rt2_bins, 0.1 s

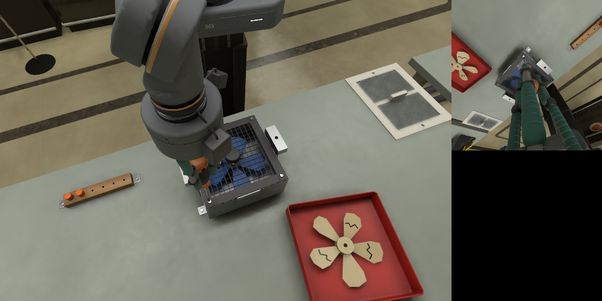R 594 -96 253, 0 0 -100, 12 -99 0, 31. Base. Camera 807 -64 687, -50 4 -86, 15 99 -4

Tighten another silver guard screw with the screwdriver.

0 128 128 128 127 129 173 212 128 128 128
